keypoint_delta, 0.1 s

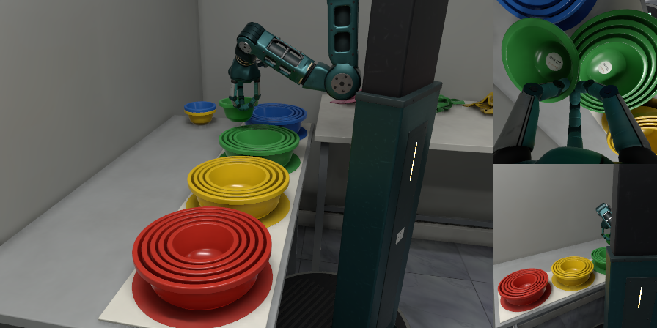R -13 331 1197, -5 98 18, 23 18 -96, 6, tips 0 -18 152, 7 4 150, -7 4 151. Base. Camera 495, 0 40 91, 100 1 0

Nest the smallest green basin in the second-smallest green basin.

R523501455505502489501499500t500514493i495492496m507489494
